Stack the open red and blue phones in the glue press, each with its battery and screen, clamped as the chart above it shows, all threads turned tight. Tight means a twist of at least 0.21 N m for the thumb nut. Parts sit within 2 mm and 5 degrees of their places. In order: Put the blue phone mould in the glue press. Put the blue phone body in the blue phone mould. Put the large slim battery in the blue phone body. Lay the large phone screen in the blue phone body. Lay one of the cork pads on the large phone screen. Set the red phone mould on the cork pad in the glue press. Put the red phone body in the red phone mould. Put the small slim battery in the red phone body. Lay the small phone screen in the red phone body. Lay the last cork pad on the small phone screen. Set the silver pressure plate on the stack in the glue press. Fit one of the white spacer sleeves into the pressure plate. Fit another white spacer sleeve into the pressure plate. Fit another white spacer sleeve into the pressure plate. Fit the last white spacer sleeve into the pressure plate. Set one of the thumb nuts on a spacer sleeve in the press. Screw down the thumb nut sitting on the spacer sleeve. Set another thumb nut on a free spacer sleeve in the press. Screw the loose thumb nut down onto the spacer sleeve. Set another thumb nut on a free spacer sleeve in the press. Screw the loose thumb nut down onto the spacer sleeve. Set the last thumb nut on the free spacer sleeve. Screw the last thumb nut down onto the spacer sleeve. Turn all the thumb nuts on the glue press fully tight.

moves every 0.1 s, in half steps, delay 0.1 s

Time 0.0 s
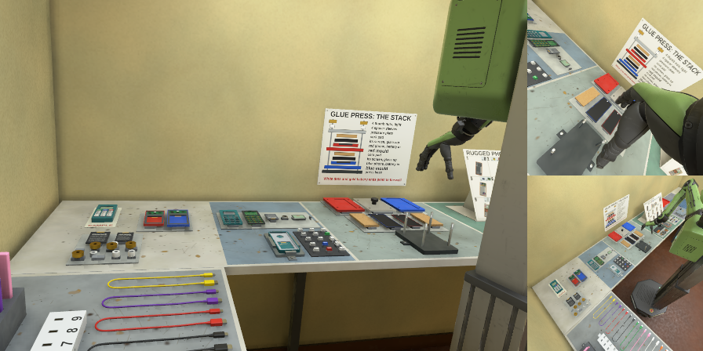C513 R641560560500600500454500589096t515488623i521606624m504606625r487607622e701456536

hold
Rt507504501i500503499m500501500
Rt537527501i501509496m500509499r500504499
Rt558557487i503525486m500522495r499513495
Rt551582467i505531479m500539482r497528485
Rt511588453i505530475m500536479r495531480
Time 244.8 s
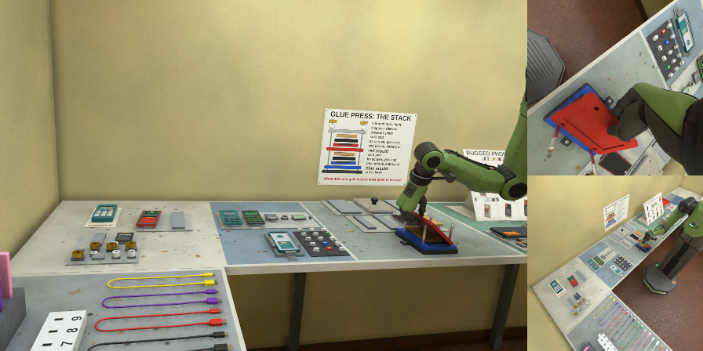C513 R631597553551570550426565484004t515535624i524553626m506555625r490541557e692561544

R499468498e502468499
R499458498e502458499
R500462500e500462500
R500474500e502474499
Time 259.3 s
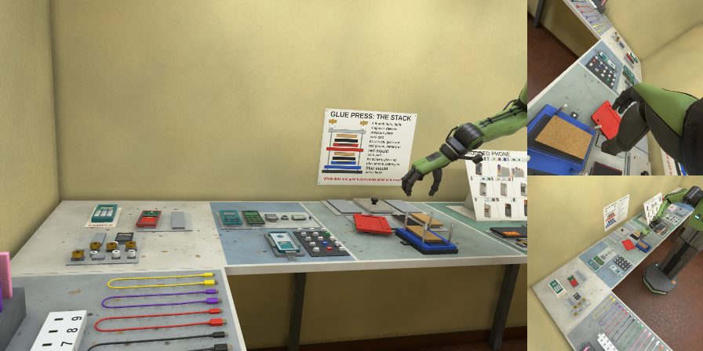C513 R634578560496598520401498489065t515507625i524586625m507586625r490540566e719499589

R521502493476488495500
R515502495480492494500
R509500496485494496500
R504500498492496497500
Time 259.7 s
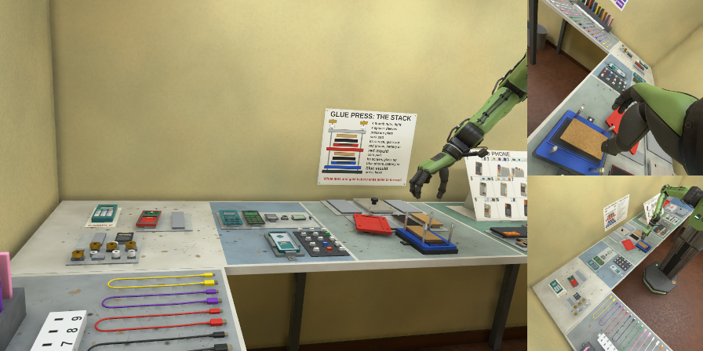C513 R639579557498600502402499482065t515507625i524586625m507586625r490540566e711487597

hold
hold
hold
hold
hold
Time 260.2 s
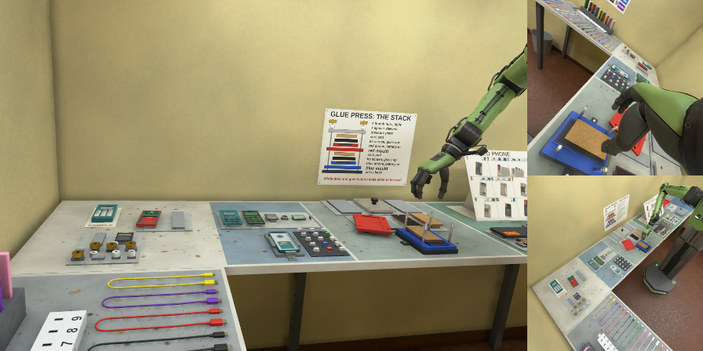C513 R639579557499600500402499481065t515507625i524586625m507586625r490540566e710486597

hold
R497498499
R497496499
R497496499500498500500
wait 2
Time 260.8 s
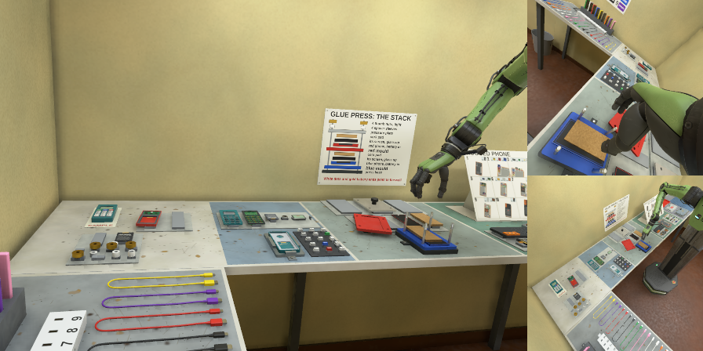C513 R638578557499600500402499480065t515507625i524586625m507586625r490540566e709485598

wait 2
R500500500
R500508500e502508499
R500520500e502520499
R500534500e502536499
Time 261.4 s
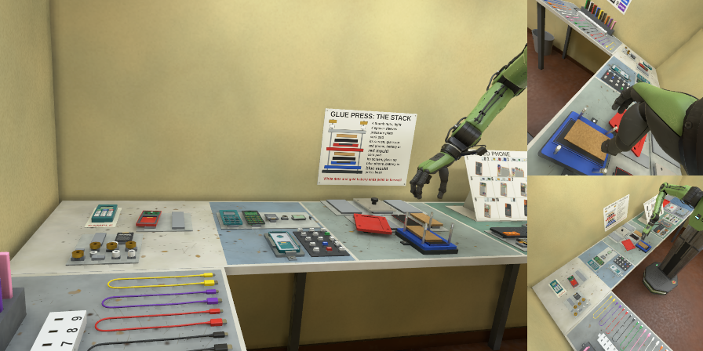C513 R639580557499600500402499480065t515507625i524586625m507586625r490540566e709487598

R499548498e509550496
R497558499e517562490
R497556499e512556492
R497550499e505550498
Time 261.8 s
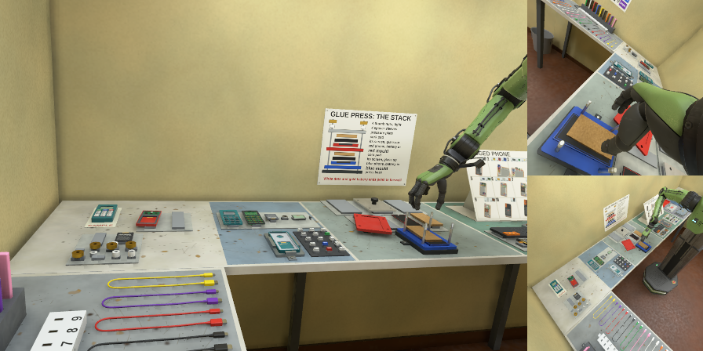C513 R639591558497600500402497480065t515507625i524586625m507586625r490540566e712499597

R497546497e496542502
R497548497e500546500
R497548497e500544500
R498548496e502546499
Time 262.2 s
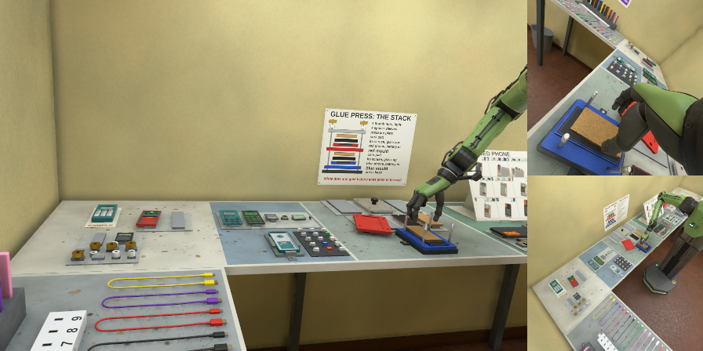C513 R639601558498600500402498480065t515507625i524586625m507586625r490540566e711508597

R498546496e498544501
R497540499e490536507
R497526499e483522510
Re491508504
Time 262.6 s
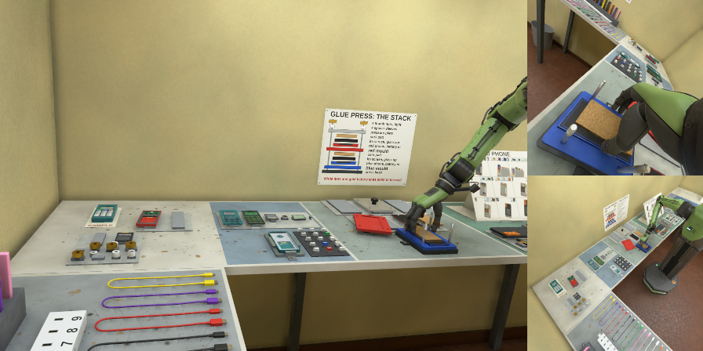C513 R638609557499600500402499480065t515507625i524586625m507586625r490540566e709516598

hold
R502500499
hold
hold
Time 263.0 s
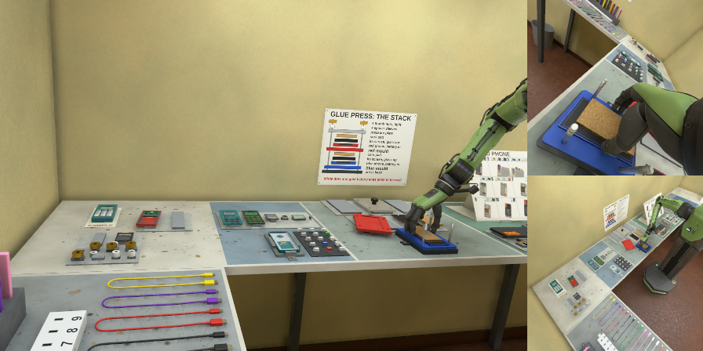C513 R639609557499600500402499480065t515507625i524586625m507586625r490540566e710516598

hold
hold
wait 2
R500502500t500504500i500495500m500496500
Rt500505500m500495500
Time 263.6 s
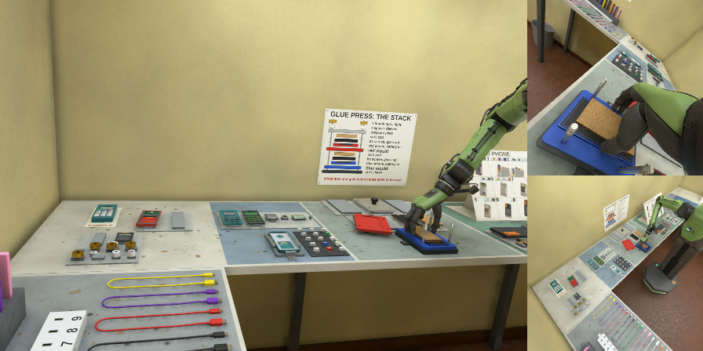C513 R638609557499600500402499480063t515507625i524585625m507586625r490540566e709516598

Ri500495500
Rt500504500i500496500m500495500
Rt501500500i500499500m499500500
Rt501505500i499498500m500498500r500500499
Rt501506500r500500497
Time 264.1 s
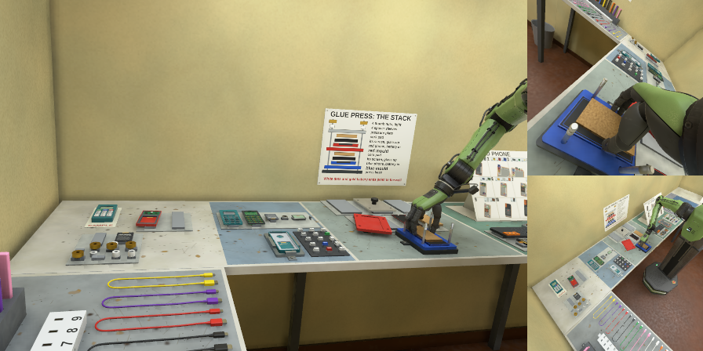C513 R638609557499600500402499480057t515510625i524581625m506581625r490540566e709516598

Ri499497500m500497500
Rt500506500r500500497
Ri500496500r500500497
hold
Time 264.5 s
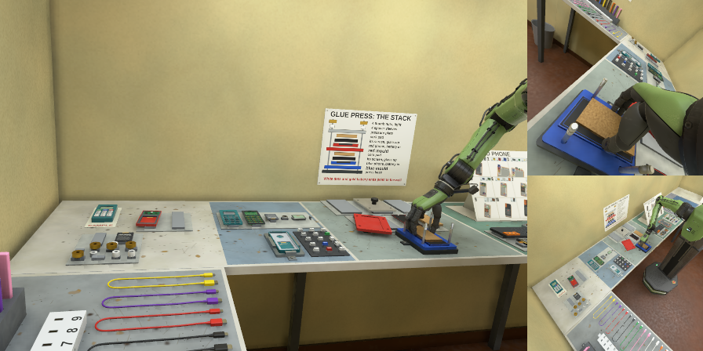C513 R639609557499600500402499480055t515511625i523581625m506581625r490540563e709516598

Rr500500497
hold
hold
R502500499r500501499
R505500496
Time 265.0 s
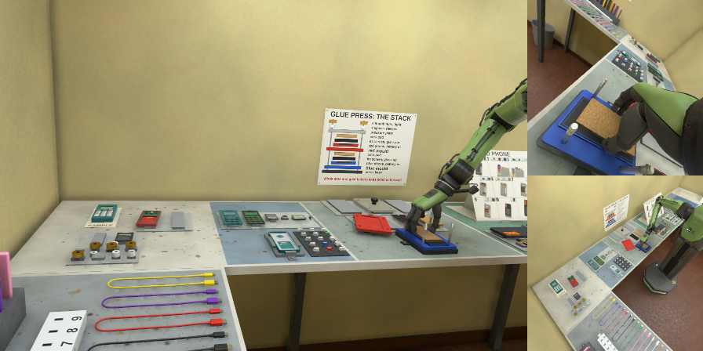C513 R639609557499600500402499480055t515511625i524580626m506580625r490541559e709516598

R506500495500498500500
R505500496
R505500498
R505500498499498498500
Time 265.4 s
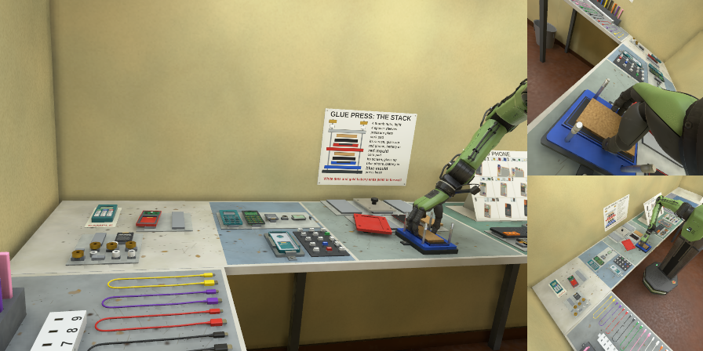C513 R640609556499600500402499479055t515511625i524580626m506581625r490541559e710516597

R505500498
R505500496
hold
hold
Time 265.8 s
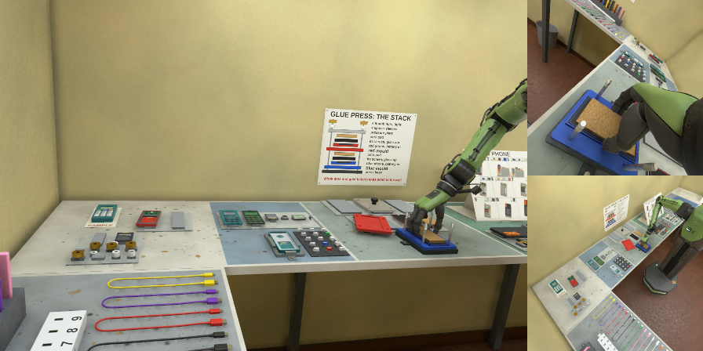C513 R641609556500600500402500478055t515511625i524580626m506580625r490541559e710516598

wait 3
Rt500503500i500499500m500499500
Rt500501500i500500501m500500501
Rt500498500i500502500m500502500
Rt500497500i500503500m500503500
Rt500497500m500504500
Ri500504500m500504500r500500501
Rt501500500r500499504
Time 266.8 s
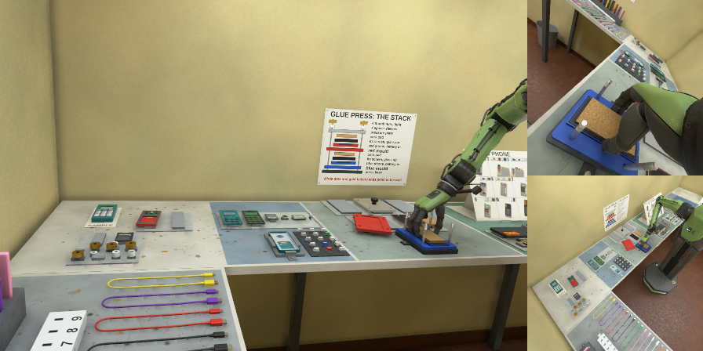C513 R641609556500600500402500478062t514508625i524583626m506584626r490541559e710516598

Rr500499505
Rr500499505
hold
Rr500500502
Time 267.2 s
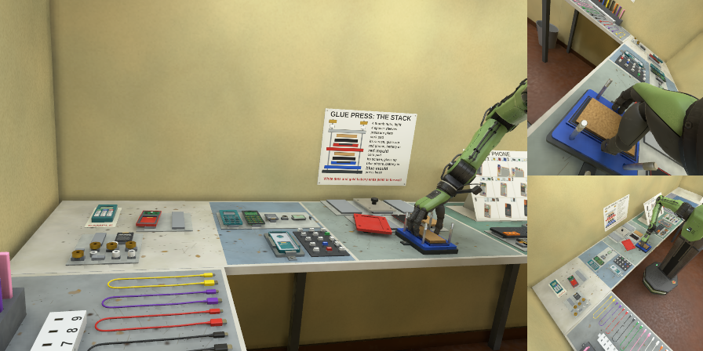C513 R641609556500600500402500478064t515508625i524586626m506586626r490540564e710516598

hold
Rr500500501
R500494500
R500482500e500482500
R500466500e500466500
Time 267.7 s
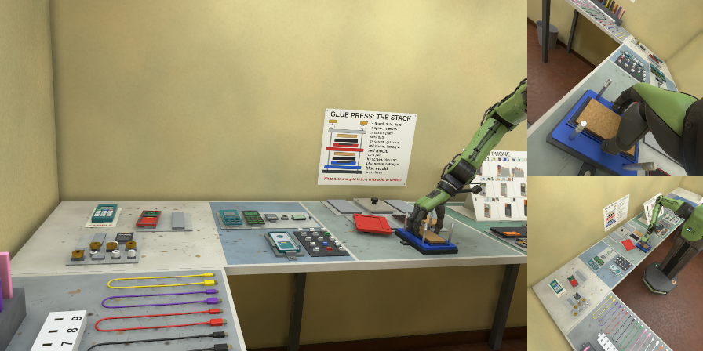C513 R641608556500600500402500478063t515508625i524586626m506586626r490540566e710514598

R502452499e493452503
R502444499e487444506
R501444502e487444506
R501448502e493450503
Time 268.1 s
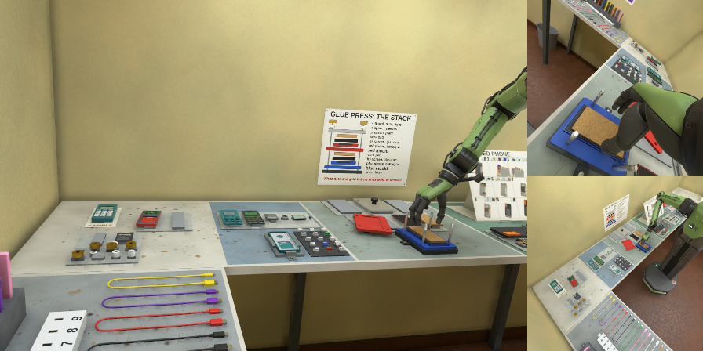C513 R640597556501600500402501478063t515508625i524586626m506586626r490540566e708503599

R503456501e507460497
R504470500e516476493
hold
hold
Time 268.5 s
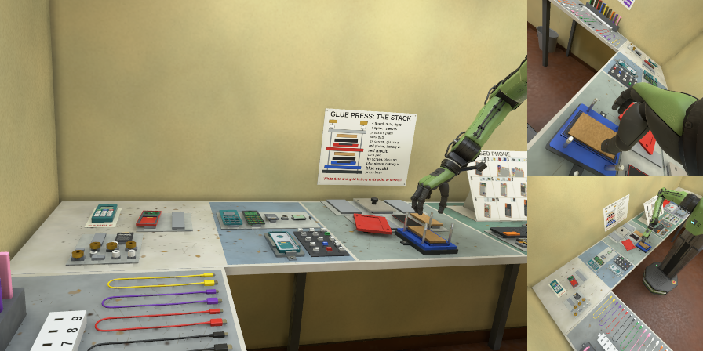C513 R641591556500600500402500478064t515508625i524586626m506586626r490540566e710497598

R498502501
hold
hold
Rt500499500i500501500
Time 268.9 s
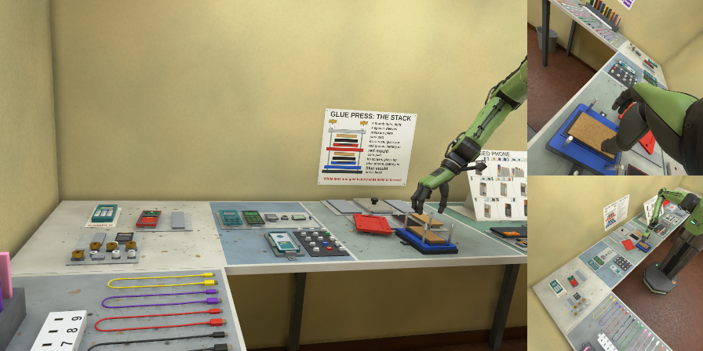C513 R641591556500600500402500478064t515508625i524586626m506586626r490540566e710497598

Rt500491500i500511498m500505499r500500503
Rt498476496i499526492m499518496r499505523
Rt499465488i498536485m499530491r497538547
Rt499467484i497533483m498536485r496575540
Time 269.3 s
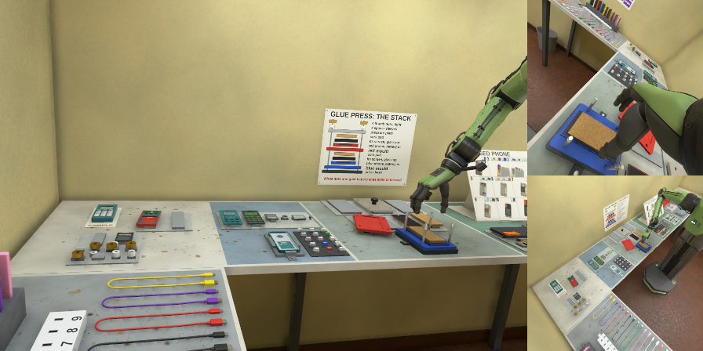C513 R641591556500600500402500478096t514486622i523610619m506603622r489545591e710497598

Rt499479486i498520488m498525488r497579517
Rt501490492m499515491r501552495
Rt501496496
Rm500503498r501511494
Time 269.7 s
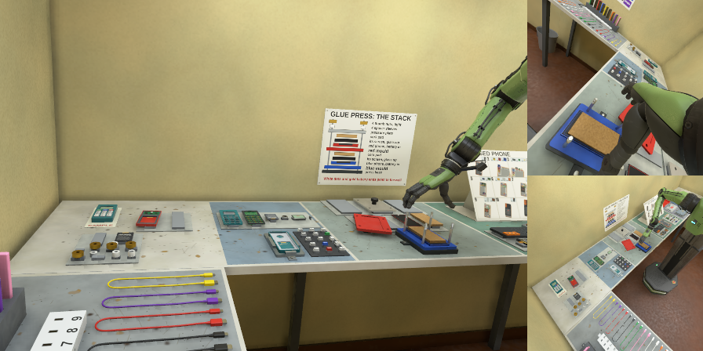C513 R641591556500600500402500478096t515465608i521630607m504629609r487624609e710497598

R492496506500502500500t500505504i500493506m500493506r500497504
R475490522501508497500t500512510i500488510m500488510r500492508
R454484540500514496500t500512509i500488510m500488509
R435476551501520497500t500504503i500499500m500500499r500497502
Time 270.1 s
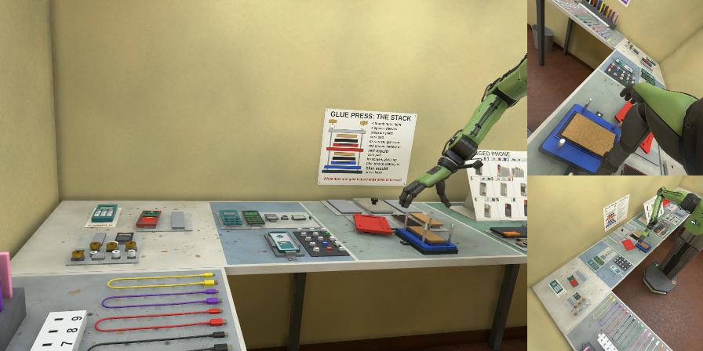C513 R636589560502600500401502483096t515474615i521620616m504620617r488619614e702493601

R425468553502522499500t500495496i500498501m500499501r500498501
R424462549503522501500t500498498i500498502m500498502
R425460542501522502500i500496503
R426458535500520504500t500503502
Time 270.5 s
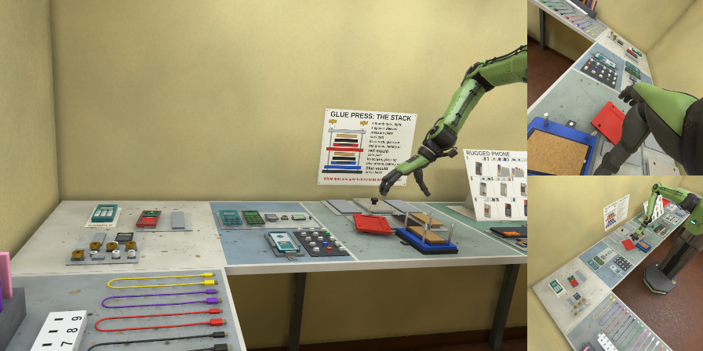C513 R620582571502600500400502499096t515472614i521618618m504618619r488618615e683479603

R430458529501518506500
R440462522501516506500t500502501
R452468515501512506500t500503502
R463474510501508506500t500501500i500498501m500499500
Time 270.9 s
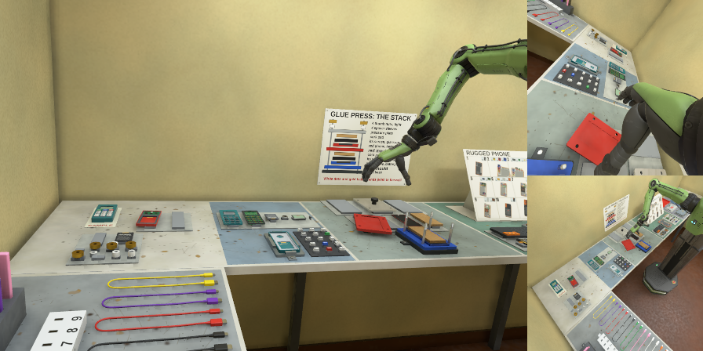C513 R607574576498600500401498511096t515475616i521616618m504617619r488617615e670470602

R475482507500506504500t500499500i501500500m499500500
R488492503t501501501i500501500m500501500
Ri500501500m500501500
hold
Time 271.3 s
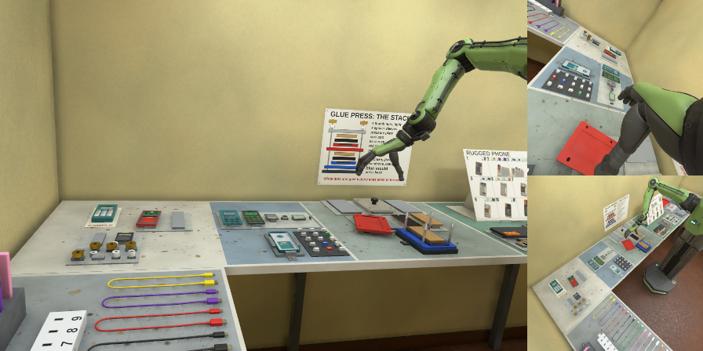C513 R603571577496600500401496514096t516477617i521617618m504617619r488617615e668467601

Rt500501500
hold
Rt499500500
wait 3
R500508500e500510500
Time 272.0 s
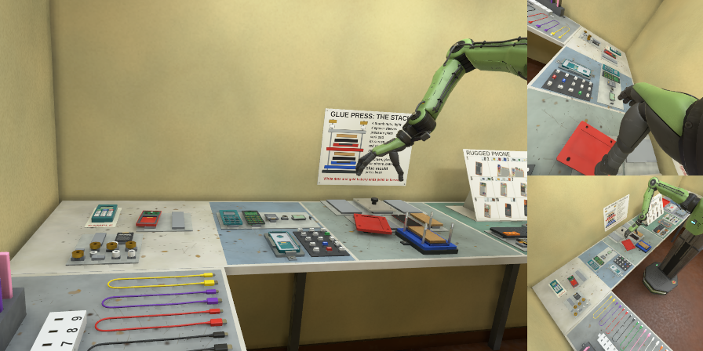C513 R603572577496600500401496514096t515477617i521616618m504617619r488617615e668468601

R500520500e500522500
R500534500e500534500
R498544501e497540499
R497552499e493542499
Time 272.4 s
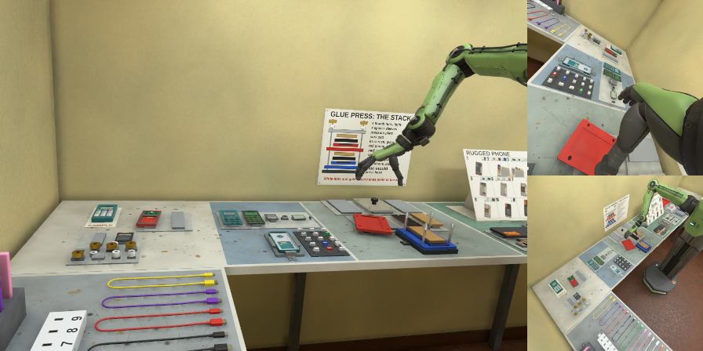C513 R603578577496600500401496514096t515477617i521616618m504617619r488617615e668474601

R499558498e490542498
R499556498e493542499
R497552497e498544501
R497548497e500546500
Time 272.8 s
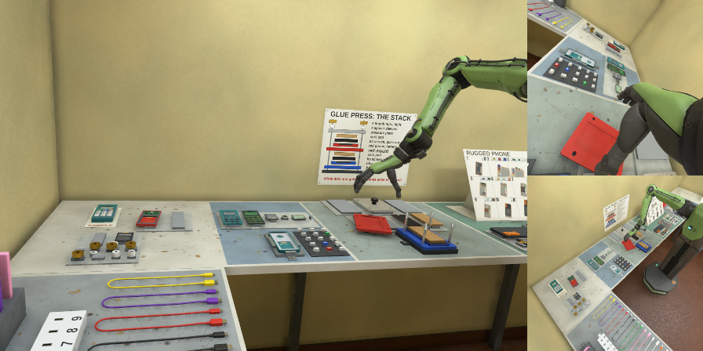C513 R604589577497600500401497513096t515477617i521616618m504617619r488617615e667484601

R497550497e500546500
R498550496e500546500
R498552496e500544500
R497552497e500544500
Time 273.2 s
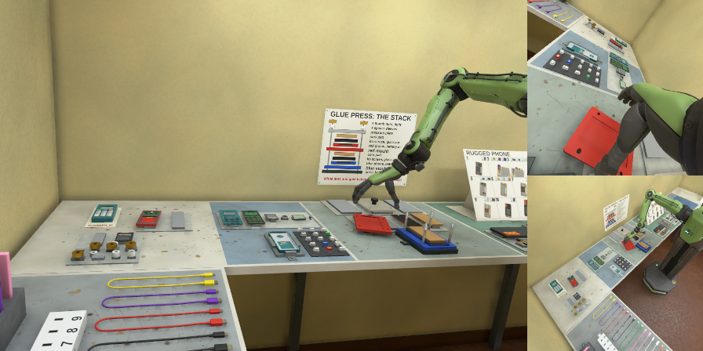C513 R604599577497600500401497513096t515477617i521616618m504617619r488617615e667494601

R497552497e500544500
R497552497e500544500
R497550497e500546500
R497548497e503546501
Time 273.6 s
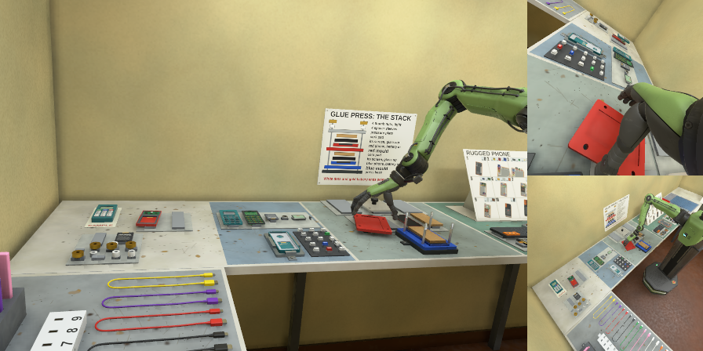C513 R604609577497600500401497513096t515477617i521616618m504617619r488617615e667504601

R497544497e505548502
R497534499e508544503
R499520498e505526502
hold
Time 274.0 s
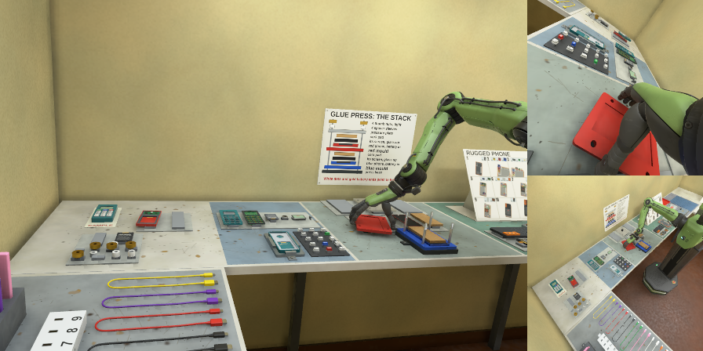C513 R603616577496600500401496514096t515477617i521616618m504617619r488617615e668512601

hold
hold
R501500502
hold
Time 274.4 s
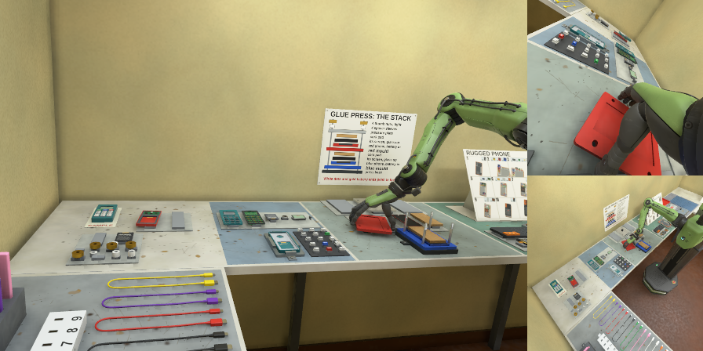C513 R603616577496600500401496514096t515477617i521616618m504617619r488617615e668512601

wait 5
R500502500
R500504500
hold
hold
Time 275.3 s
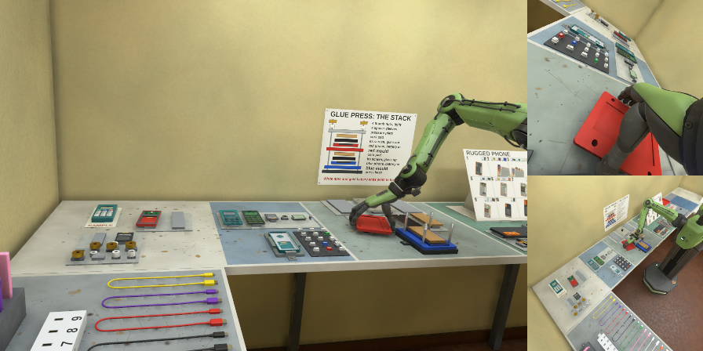C513 R603616577496600500401496514096t515477617i521616618m504617619r488617615e668513601

Ri500498501m500498501r500499501
Rt500509505i500493504m500494503r500491506
Rt500510506r500490506
Rt500508504i500494503m500495503r500494503
Rt501497498i500498501m500495503
